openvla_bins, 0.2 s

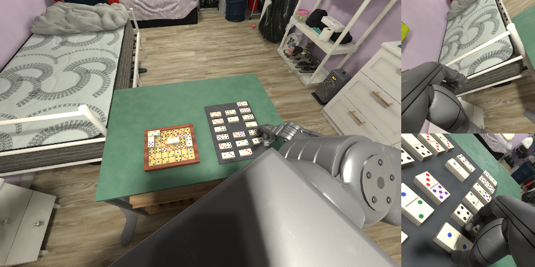R 291 24 762, 0 55 84, -22 -81 54, 20, tips 12 16 104, 12 63 105, 5 36 62, -9 34 55, -18 32 50. L -517 123 256, 0 55 84, 57 69 -45, 81, tips 13 10 103, 18 -89 104, 3 -90 105, -11 -90 102, -24 -88 86. Base. Head -35 57. Camera 1416, 0 -55 -84

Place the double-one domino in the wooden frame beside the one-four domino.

128 132 135 128 128 128 62 128 129 128 128 127 128 128 128 128 128 128 128 128 128 128 128 128 128 128 128 128 255 128 128 128 128 128 128 128 128 128 128 128 128 128 128 128 128 128 128 128 128
